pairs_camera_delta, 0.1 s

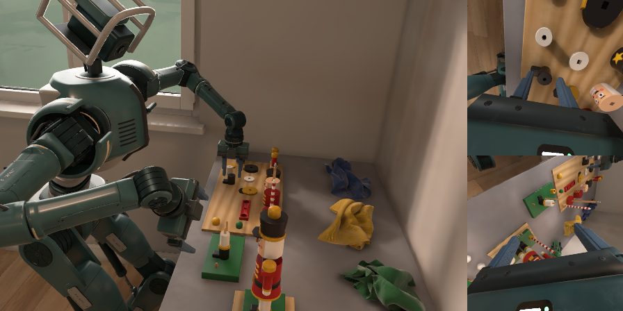R -82 146 933, 29 43 85, 21 -90 38, 110. L -6 65 1591, -5 91 41, 99 11 -10, 46. Base. Camera 1501, 5 -91 -41

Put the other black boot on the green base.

R: position x=+0 y=+0 z=+0 | L: position x=-1 y=+11 z=+5 rotation rx=+0.0 ry=-0.4 rz=-0.2 | base forward=+0 left=+0 turn_left=+0.0
